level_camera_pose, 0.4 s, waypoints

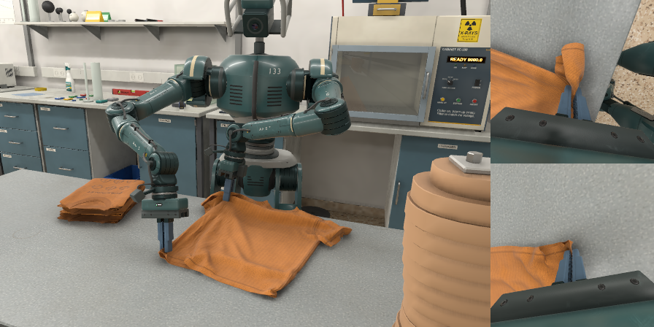R -188 475 820, 6 94 -34, -92 18 35, 3. L -48 453 1101, -15 98 -12, 33 17 93, 6. Base. Camera 1302, 1 29 96, 100 -2 0
R453619455506594466408518535003 L488613525485598488533517593006 B500500500

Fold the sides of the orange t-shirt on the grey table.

R452618454508593464408521533000 L488611527484597483532521592007
